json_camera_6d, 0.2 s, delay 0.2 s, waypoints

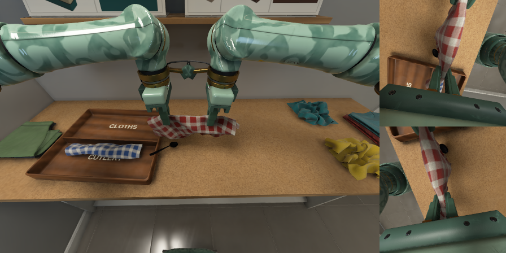R 63 -21 387, -8 69 72, 1 -72 70, 13. L -71 -22 388, 7 70 71, -1 72 -70, 11. Base. Head 0 46. Camera 1267, 0 -70 -72
{"right": {"position": [0.063, -0.021, 0.387], "rotation": [-0.997, -0.063, -0.049, 0.011, -0.719, 0.695], "gripper": 0.013}, "left": {"position": [-0.071, -0.022, 0.388], "rotation": [0.998, -0.043, -0.053, -0.006, 0.716, -0.698], "gripper": 0.011}, "base": [0.000, 0.000, 0.000], "head": [0.001, 0.799]}

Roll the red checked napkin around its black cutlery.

{"right": {"position": [0.063, -0.021, 0.386], "rotation": [-0.996, -0.069, -0.056, 0.010, -0.716, 0.698], "gripper": 0.011}, "left": {"position": [-0.071, -0.022, 0.388], "rotation": [0.998, -0.046, -0.046, 0.000, 0.714, -0.701], "gripper": 0.009}, "base": [0.000, -0.002, 0.000], "head": [0.006, 0.790]}
